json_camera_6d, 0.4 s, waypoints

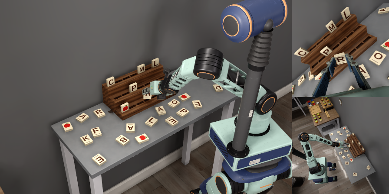R 19 -25 1860, -35 11 93, 94 4 35, 39. Base. Camera 1245, 0 -78 -62
{"arm": {"position": [0.019, -0.025, 1.860], "rotation": [-0.002, -0.994, 0.113, 0.936, 0.038, 0.350], "gripper": 0.039}, "base": [0.000, 0.000, 0.000]}

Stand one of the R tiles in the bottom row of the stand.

{"arm": {"position": [-0.012, -0.006, 1.864], "rotation": [-0.298, -0.931, -0.209, 0.803, -0.363, 0.472], "gripper": 0.030}, "base": [0.000, 0.000, 0.000]}
